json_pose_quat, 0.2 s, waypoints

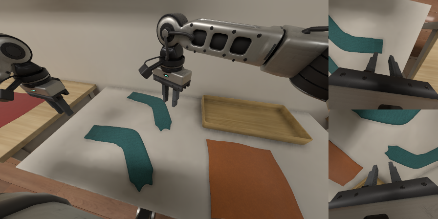R 426 70 197, 0 0 -100, 46 89 0, 31. L 316 446 164, 0 -1 -100, 6 100 -1, 31. Base. Camera 120 19 448, 70 17 -69, 23 -97 0
{"right": {"position": [0.426, 0.070, 0.197], "rotation": [0.001, -0.238, -0.971, 0.002], "gripper": 0.031}, "left": {"position": [0.316, 0.446, 0.164], "rotation": [0.002, 0.028, 1.000, -0.004], "gripper": 0.031}, "base": [0.000, 0.000, 0.000]}

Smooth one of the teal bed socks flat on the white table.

{"right": {"position": [0.434, 0.079, 0.168], "rotation": [-0.002, -0.322, -0.947, 0.000]}, "left": {"position": [0.310, 0.469, 0.144], "rotation": [0.000, 0.041, 0.999, 0.001]}}
